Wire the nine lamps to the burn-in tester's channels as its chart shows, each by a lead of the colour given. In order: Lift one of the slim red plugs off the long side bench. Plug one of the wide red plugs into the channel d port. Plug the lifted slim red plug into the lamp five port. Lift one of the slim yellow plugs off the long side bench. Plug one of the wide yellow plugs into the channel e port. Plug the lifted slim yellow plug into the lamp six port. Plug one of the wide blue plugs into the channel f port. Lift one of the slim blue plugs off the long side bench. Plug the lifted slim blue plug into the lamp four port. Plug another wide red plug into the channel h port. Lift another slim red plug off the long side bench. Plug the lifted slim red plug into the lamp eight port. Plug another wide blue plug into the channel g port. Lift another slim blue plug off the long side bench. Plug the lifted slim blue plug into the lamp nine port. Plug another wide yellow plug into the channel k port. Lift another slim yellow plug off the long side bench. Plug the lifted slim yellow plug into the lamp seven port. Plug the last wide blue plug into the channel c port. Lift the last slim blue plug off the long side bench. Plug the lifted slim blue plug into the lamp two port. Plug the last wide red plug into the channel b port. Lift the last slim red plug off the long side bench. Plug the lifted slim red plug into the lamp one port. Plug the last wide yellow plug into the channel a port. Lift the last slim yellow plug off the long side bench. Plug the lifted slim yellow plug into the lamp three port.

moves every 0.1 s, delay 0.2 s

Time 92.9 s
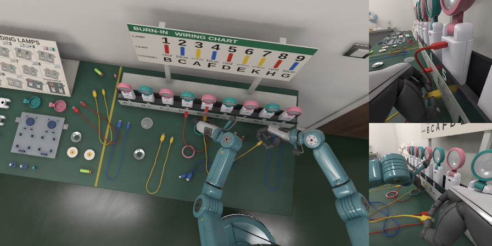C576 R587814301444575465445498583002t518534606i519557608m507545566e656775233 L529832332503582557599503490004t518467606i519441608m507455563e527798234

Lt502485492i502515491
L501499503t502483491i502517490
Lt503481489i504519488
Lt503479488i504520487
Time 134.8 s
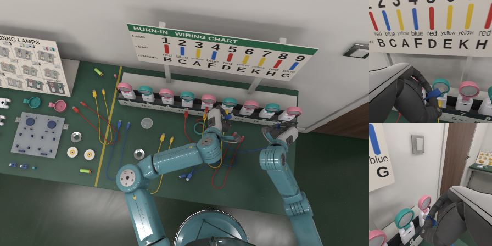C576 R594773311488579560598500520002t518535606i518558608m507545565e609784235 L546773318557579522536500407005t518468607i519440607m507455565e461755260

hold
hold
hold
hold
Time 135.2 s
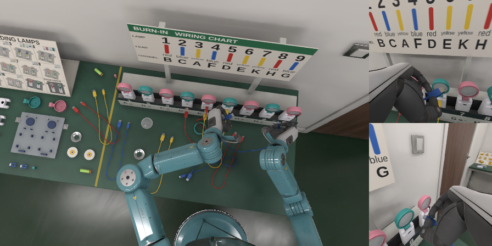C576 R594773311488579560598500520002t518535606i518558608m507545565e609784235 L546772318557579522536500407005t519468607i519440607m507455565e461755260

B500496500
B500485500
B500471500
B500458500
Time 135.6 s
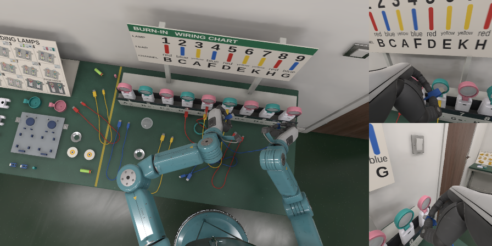C576 R596773311488579560598500520002t518535606i518558608m507545565e612784234 L548772318557579522536500407005t519468606i519440607m507455565e464755260

B500449500
B499444500
B499444501
B500449501
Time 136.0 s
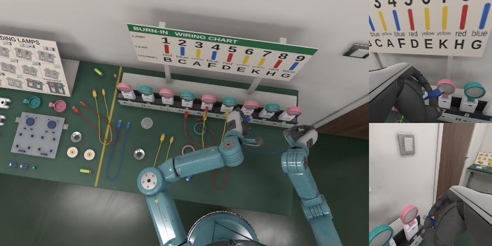C576 R618773307488579560598500520002t518535606i518558608m507545565e633784231 L570772314557579522536500407005t519468606i519440607m507455565e485755256

B500458500
B500470500
B500484500
hold
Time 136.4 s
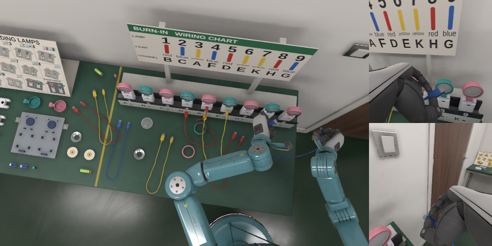C576 R638773304488579560598500520002t518535606i518558608m507545565e652784228 L589772311557579522536500407005t519468606i519440607m507455565e504755253

hold
hold
hold
hold
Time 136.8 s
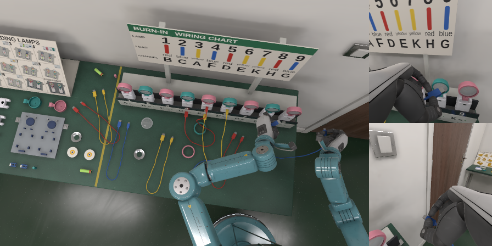C576 R638773304488579560598500520002t518535606i518558608m507545565e653784228 L589772311557579522536500407005t519468606i519440607m507455565e505755253

hold
hold
hold
R500501500 L500501499
R496504501500500503500e501500500 L496505497500497500500
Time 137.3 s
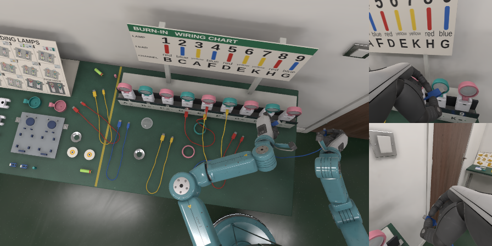C576 R638773304488579560598500520002t518535606i518558608m507545565e653784228 L590772311557579522536500407005t519468606i519440607m507455565e505755253

R490508502500500507500e502499500 L490512494500494500500
R481516503500500513500e500501499 L482523489500489500500
R473524504500501519500e498504497 L474533484500484501500
R467529506500501524500e499507496 L469539480500481501500t500498499i500503499
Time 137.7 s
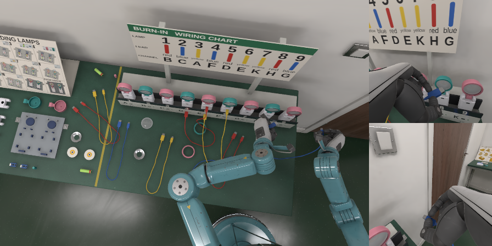C576 R633776305480577561598510520002t518535606i518558608m507545565e653784228 L585778309555579527545500410005t519468606i519440607m507455565e502758251

R465530506500501525500t501503499i501497498m500500501e501507495 L467542479500480501500i500504499
R464532506499500526500t501504499i501496497e503508494 L467544483500479501500t500497498i500504498m500500499
R464532506500500526500i501495497m500500499e506508494 L467544490500478501500t500496498i501505498m500500498
R464533506500501526500t500506497m500500498e507508494 L469544502500478501500i501506497
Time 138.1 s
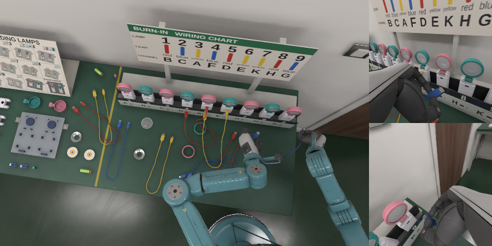C576 R620787307458567561590539518002t518535606i519558608m507545565e653787226 L573793302546579540565501424005t519468606i518440608m507455565e498764247

R464533506500501526500e504509492 L471545513499479501500i501505497
R466532506500500525500t500507496i501495497m500500498e501510491 L473545521499479501500t500499499i500503498
R469528505500500522500e498510491 L473544524500479501500t500498499i501504498
R477521504500500516500e499506494 L477540524500481501500t500497498
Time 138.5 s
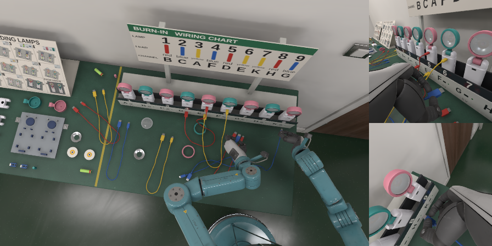C576 R601802310435544562566573517002t518534607i519557607m507545564e654791223 L558814306528580553588501452005t519467606i518440607m507455563e499775243

R485513503500500511500e503502498 L481534524500484500500t499495498i501506498
R494506501e504500500 L489524523501490500500
Ri501496498 L496516520500495500500t500494497i501507497
Rt500505497i500498499 L500509515500498500500i501508497
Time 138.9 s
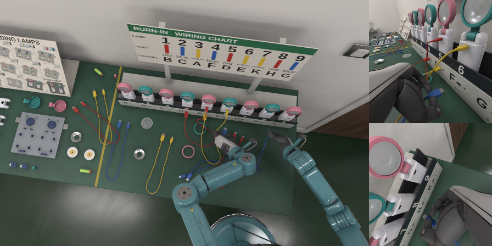C576 R594808312429533562553583516002t519534607i519557607m507545563e655792221 L549829316515580558596502474004t518467606i518440608m507455563e507780243

Rt500504498i500498500m500500501 L501504509
Rm500500502 L501501504t500495498i501507497
L500500502t500496499i501505498
Rm500500502 Lt500497499m500500501
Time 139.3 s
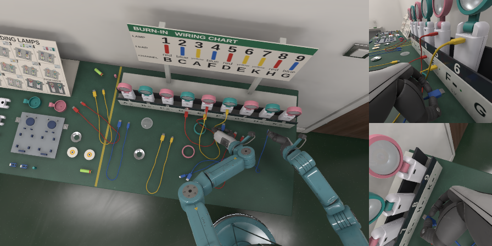C576 R594808312429533562553583517001t519535607i518558608m507545564e655792221 L549832321513580558597502475004t518467607i518441608m507455563e511781244

hold
Lm500500502
hold
R499500500 L499500500
hold
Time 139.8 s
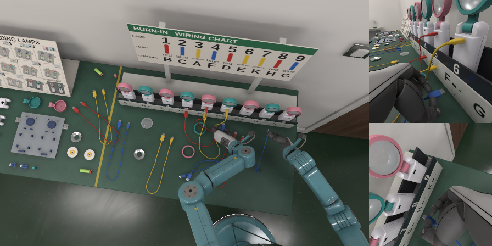C576 R594808312429533562553583517001t519535607i518558608m507545565e655792221 L549831321514580558597502475004t518468607i518441609m507455565e511781245

R499500500
hold
hold
L500500503500499501500t500495498m500500501
L500500507499498501500t500492496i501508496
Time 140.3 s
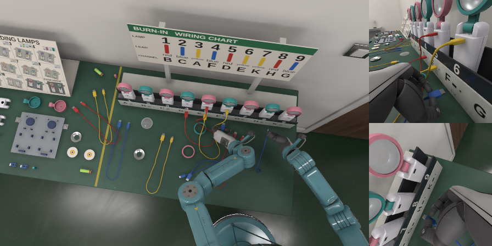C576 R594808312429533562553583517001t519535607i518558608m507545565e654792221 L549831321514580558597502475004t518468607i518441609m507455565e511781244

L502499511498497501500t501490495i502510494m500500499
L503499514497496502500m500500498
L502499512498497502500
L501499508499498501500m500500498
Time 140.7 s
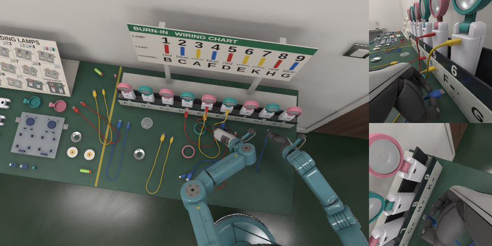C576 R594808312429533562553583517001t519535607i518558608m507545565e654792221 L549831324511581558597503478004t518467607i518441609m507455566e514780246

L500499504
hold
hold
L501501501
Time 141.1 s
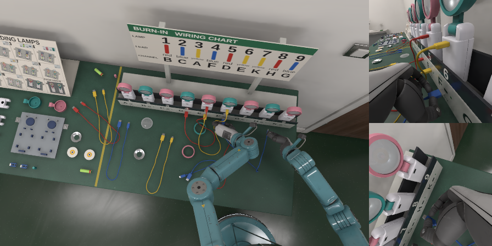C576 R594808312429533562553583517001t519535607i518558608m507545565e654792221 L550831327507582556598504481004t518467607i518441608m507455563e519780248

hold
hold
L500500502
hold
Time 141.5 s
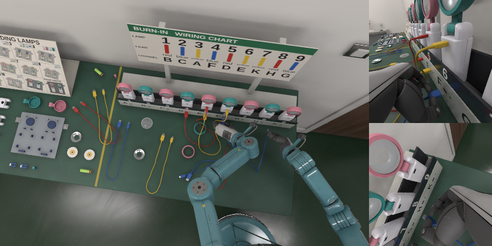C576 R594808312429533562553583517001t519535607i518558608m507545565e654792221 L550831328507582556598504481004t518467607i518441608m507455563e519780248

L500500502
L500500503
L500500504
L501500504t501489494i502511494
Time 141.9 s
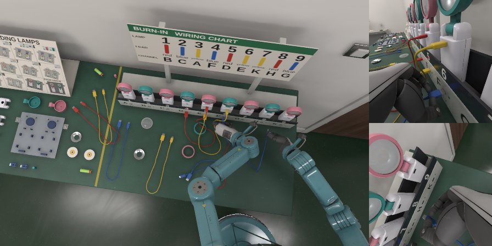C576 R594808311429533562553583517001t519535607i518558608m507545565e654792221 L550831328508582556598504481004t518467607i518441608m507455563e520780248

L501500504t501487493i502513492
L501499503500500499500t502485492i503515491
Lt503483491i504517490
L500500503500500500500t503481489i504519488
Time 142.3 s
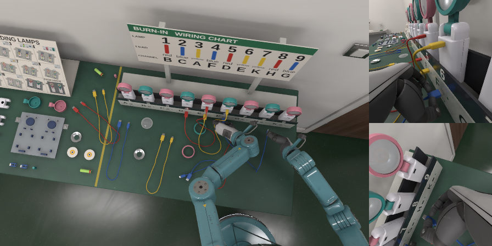C576 R594808311429533562553583517001t519535607i518558608m507545565e654792221 L550832329507582556598504481004t517467607i518441608m507455563e521779248

Lt503479488i504520487
hold
L501500502
Li504520486
